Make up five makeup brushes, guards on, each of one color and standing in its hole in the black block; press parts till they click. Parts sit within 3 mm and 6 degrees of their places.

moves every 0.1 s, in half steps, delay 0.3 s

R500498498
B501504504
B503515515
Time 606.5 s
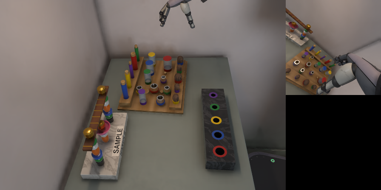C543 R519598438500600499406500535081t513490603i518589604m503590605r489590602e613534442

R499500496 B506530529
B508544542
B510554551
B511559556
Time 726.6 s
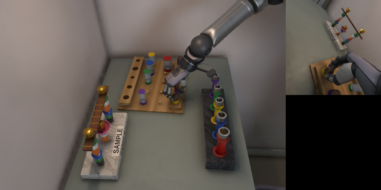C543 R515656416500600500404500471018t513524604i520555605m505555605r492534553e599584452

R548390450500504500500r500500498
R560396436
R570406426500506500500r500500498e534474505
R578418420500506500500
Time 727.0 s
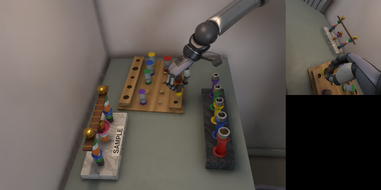C543 R518642413500600500404500472018t513524604i520554605m505554605r492534551e604581454

R581428418500506500500
R583438417500506500500i500496499r500501498
R578454420500506500500
R569474429500506500500
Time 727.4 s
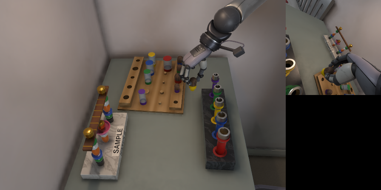C543 R529627401500600500403500475018t513524604i520554605m505554605r492534549e609576454

R554494445
R535510464r500501499
R519518479
hold
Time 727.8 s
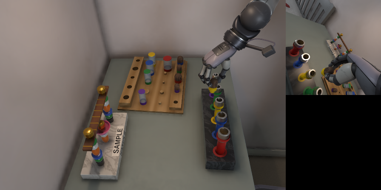C543 R542620389499600500402499478018t513524604i520554605m505554605r492535547e612571453

R504506495499500498500
R500502497
hold
hold
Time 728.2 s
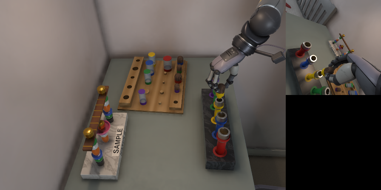C543 R545622386499600500402499478018t513524604i520554605m505554605r492536546e611570453

hold
R498504497504500495500t501514496i499494498m499493497r500500501
R498508497507500490500t502523492i498490497m499489495
R498510497507500490500t503528488i498487496m499486494
R498512497t503528488i498486496
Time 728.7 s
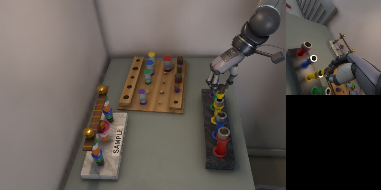C543 R545623386500600500402500478018t513524604i520554605m505554605r492536546e611570453

R499510498i498485495m500485494
R500510500
R502510499r500500499
R502514499
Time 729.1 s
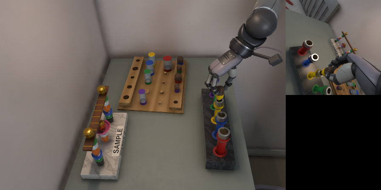C543 R545624386505600503402505478015t513526604i520554605m504554605r492536547e608568451

R502514499
R500518500
R500520500
R500522500
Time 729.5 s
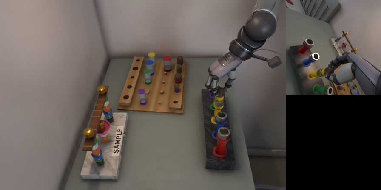C543 R545626386504600503402505479015t512526604i521553605m505554605r492536547e608569451

R503524500500500497500
R503526500
R501524502
R500520500
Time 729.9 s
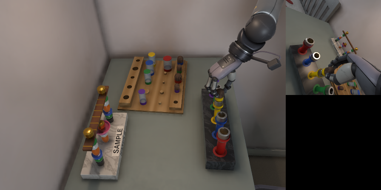C543 R545627386504600503402504479015t512526604i521553605m505554605r492536546e607569451

hold
hold
hold
R500512500e497510502
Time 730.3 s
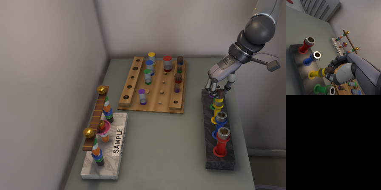C543 R545629386504600503402505479015t512525604i520553605m505553605r492536546e607570452

R500506497t503522492i498490497m500490496
R499504496t501508498i499497499m500496499
R499500496502500499500t500499500i500501500m500501500
Rt500498500i500502500m500502500
Rt500498500i500503500m500503500
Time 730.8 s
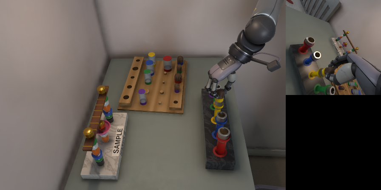C543 R545629386504600503402505479015t512525604i520553605m505553605r492536546e607570452

R500500497500500500500t500497500i500504500m500504500
Rt501493500i500507500m500507500r500499504
Rt501494500r500498506
R499498498t501497500r500498507
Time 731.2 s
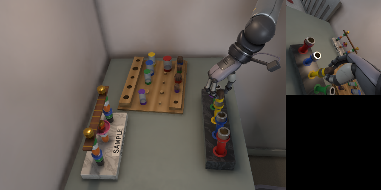C543 R545629386505600503402505479021t512522604i521555605m505556605r492536546e607570451

R496488505500502500500t500499500
R491480519500504500500t500496500i499504500m500504500r500500503
R480480547500508503500
R468488578500512503500
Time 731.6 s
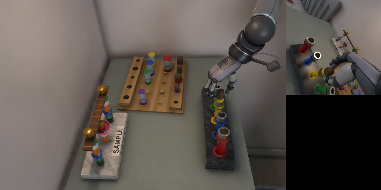C543 R545628386505600503402505479033t512516604i521562605m505562605r492534552e607570451

R457506607500518503500r500500501
R450520624500520503500
R448534631500522503500
R446542632500522503500
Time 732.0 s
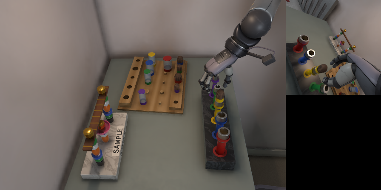C543 R542626392504600503402504482040t512513604i520565605m505566605r492534555e611572453

R446548632500522503500
R446550632501522504500
R449556630501522504500e499528506
R453560622501522504500e494528505
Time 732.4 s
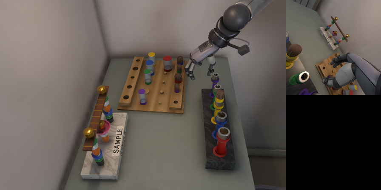C543 R534630412503600501400503493041t512513604i520565605m505566605r492534556e617578457

R460562604500518503500
R467560584500514503500
R476552555501510502500
R487544532
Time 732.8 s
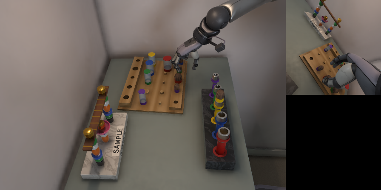C543 R525639433501600500400501506041t512513604i520565605m505566605r492534556e617582458

R493528515
hold
hold
hold
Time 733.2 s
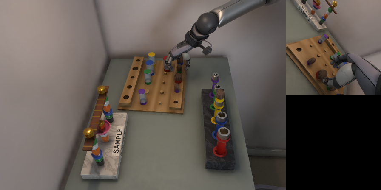C543 R521648445501600500401501512041t512513604i520565605m505566605r492534556e614585458

hold
R502508496498500501500
R502518496
R503526498
R502526499
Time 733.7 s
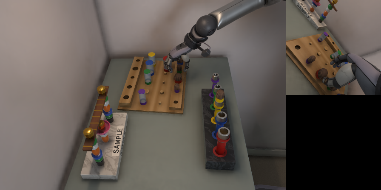C543 R520650446501600500401500513041t512513604i520565605m505566605r492534556e614585458

R502526499
R500526497t500505500i500496500m500496500
R500520497501500502500i500490500m500490500
R500514497t500505500i500496500
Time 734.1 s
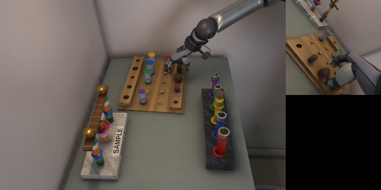C543 R521654445500600500401500513041t512513604i520565605m505566605r492534556e613586458

Rt500504500i500496500m500496500
Rt500504500i500497500m500498500
hold
Rt500501500i500501500m500499500
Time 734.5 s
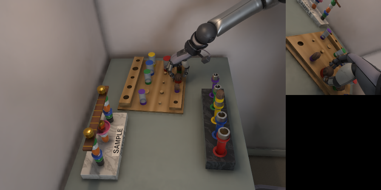C543 R521657445500600500401500513029t512517604i520559605m505558605r492534556e612587458

Rt501505499i500499499m500498499r500500499
R502498499t501509498i500497499m500496499r500500497
R500484497t501509498
R501466494t500509498i499495499m500495498
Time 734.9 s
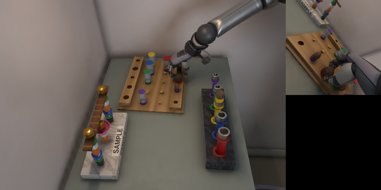C543 R521658445499600500401499513026t512519604i520558605m505557605r492534556e612587458

R503436483500498500500r500500498
R506412471500496500500t500509498r500500498
R511396447500494500500m500495499r500500498
R518390427500492500500t501510498r500500498
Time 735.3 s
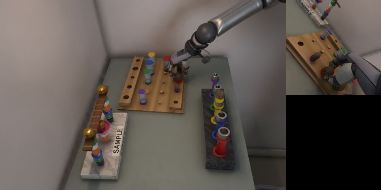C543 R521656445500600500401500513024t513520604i520557605m505557605r492534553e613586458

R523394406500490500500r500500498e513474498
R525402392500488500500r500500498e504474495
R528414383500486500500r500501498e493468490
R529424374500486500500e483464487
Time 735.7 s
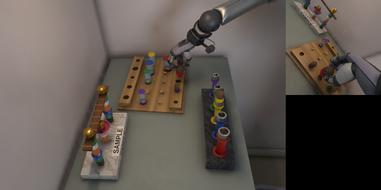C543 R522641439499600500401499510024t513520604i519557605m506556605r492534550e616583458

R530434369499486498500e474458482
R530440366500486497500e466454478
R532446365500484500500t500510498r500501499
R532450362500484500500
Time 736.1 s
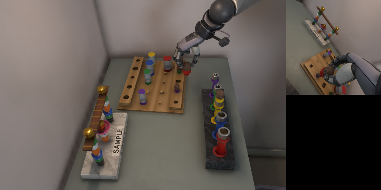C543 R526627421499600500400499503024t513520604i519557605m506556605r492535548e616578457

R534456361500484500500
R533462359500484500500
R534468358499484498500e443444443
R534478358499484498500e440448435
